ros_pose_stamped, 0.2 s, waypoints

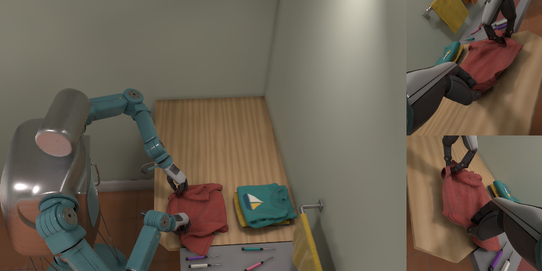R 461 -108 799, 0 0 -100, 85 52 0, 0, tips 15 41 123, 20 56 125, 5 56 124. L 472 84 816, 0 0 -100, -83 55 1, 0, tips 16 -41 123, 20 -54 125, 4 -53 124. Base. Camera 409 -994 2220, 11 70 -71, 99 -14 2
right_pose: {position: {x: 0.4613, y: -0.1079, z: 0.7992}, orientation: {x: -0.488, y: -0.873, z: 0.001, w: 0.000}}
right_gripper: {position: 0.0000}
right_thumb: {thumb_x: 0.0150, thumb_y: 0.0410, thumb_z: 0.1227}
right_index: {index_x: 0.0203, index_y: 0.0559, index_z: 0.1246}
right_middle: {middle_x: 0.0045, middle_y: 0.0556, middle_z: 0.1240}
left_pose: {position: {x: 0.4722, y: 0.0842, z: 0.8163}, orientation: {x: 0.472, y: -0.882, z: -0.002, w: 0.001}}
left_gripper: {position: 0.0000}
left_thumb: {thumb_x: 0.0155, thumb_y: -0.0413, thumb_z: 0.1225}
left_index: {index_x: 0.0203, index_y: -0.0543, index_z: 0.1250}
left_middle: {middle_x: 0.0037, middle_y: -0.0525, middle_z: 0.1237}
base: {forward: 0.0000, left: 0.0000, turn_left: 0.000}

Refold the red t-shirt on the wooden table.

right_pose: {position: {x: 0.4644, y: -0.1033, z: 0.8148}, orientation: {x: -0.496, y: -0.868, z: 0.001, w: 0.000}}
right_thumb: {thumb_x: 0.0175, thumb_y: 0.0563, thumb_z: 0.1165}
right_index: {index_x: 0.0205, index_y: 0.0447, index_z: 0.1203}
right_middle: {middle_x: 0.0047, middle_y: 0.0517, middle_z: 0.1224}
left_pose: {position: {x: 0.4761, y: 0.0897, z: 0.8303}, orientation: {x: 0.469, y: -0.883, z: 0.000, w: -0.001}}
left_thumb: {thumb_x: 0.0178, thumb_y: -0.0556, thumb_z: 0.1163}
left_index: {index_x: 0.0197, index_y: -0.0404, index_z: 0.1190}
left_middle: {middle_x: 0.0041, middle_y: -0.0490, middle_z: 0.1219}
